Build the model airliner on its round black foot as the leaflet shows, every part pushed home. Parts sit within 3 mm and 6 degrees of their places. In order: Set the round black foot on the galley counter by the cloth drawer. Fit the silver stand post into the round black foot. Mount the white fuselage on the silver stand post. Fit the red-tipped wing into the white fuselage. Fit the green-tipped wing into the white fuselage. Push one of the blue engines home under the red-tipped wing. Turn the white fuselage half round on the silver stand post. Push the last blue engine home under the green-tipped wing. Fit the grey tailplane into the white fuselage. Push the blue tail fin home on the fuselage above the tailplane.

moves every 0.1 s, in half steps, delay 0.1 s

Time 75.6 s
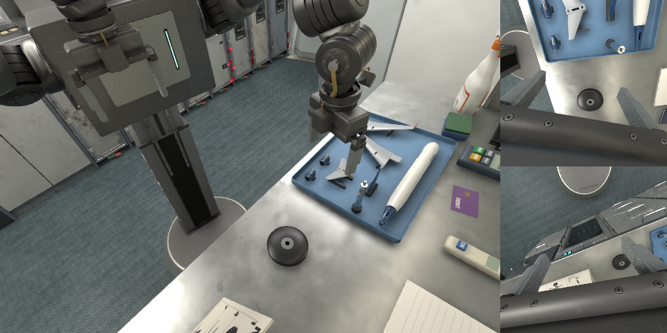C546 R436562359500600500582500558110e389483317 L531599350500600500537500407110e541507407

L449544442500598500500
L450544444500598500500e462532439
L450542444497596501500e460530443
L450542444497596501500e459534445
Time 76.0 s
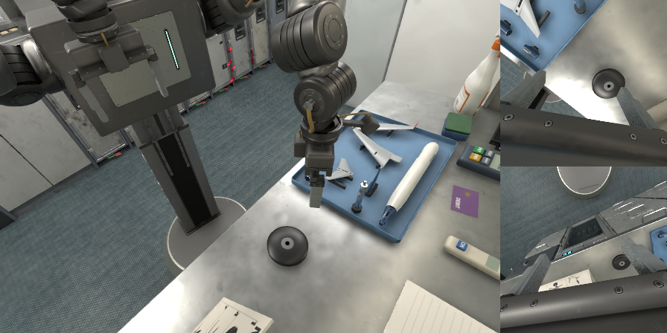C546 R436562359500600500582500558110e389483317 L521608339500600501473501404110e533512394

L452542445500596500500e453536443
L450542444500594500500e448538443
L455540449500586500500e454540451
L463534455498574499500
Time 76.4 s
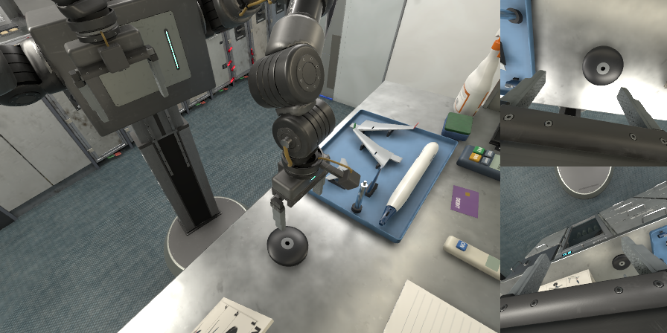C546 R436562359500600499582500558110e389483317 L512616328500600501421500438110e524518383

L473524470498554499500
L483514480498534499500e483518484
L491506491499516502500e495512493
L497502496499506502500e501506498
